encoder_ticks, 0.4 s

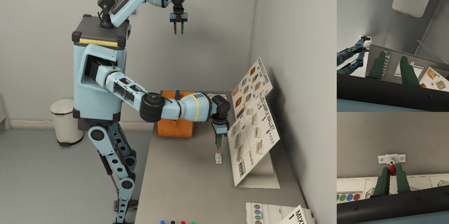R joints 80 50 -79 71 -100 82 17, 532 -414 90, 2 0 -100, -5 100 0, 14. L joints -19 120 32 97 116 -87 108, 413 443 356, 1 0 -100, 100 -6 1, 32. Torso joints 512. Base. Camera 253 -1684 1036, 3 86 -51, 100 -5 -2
2956,2622,1149,2855,906,2977,2240,14,1836,3416,2411,3151,3371,1055,3277,32,512,0,0,2048

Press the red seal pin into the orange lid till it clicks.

2987,2725,1159,3135,929,3050,2128,0,1835,3416,2411,3150,3371,1056,3276,32,512,0,0,2048
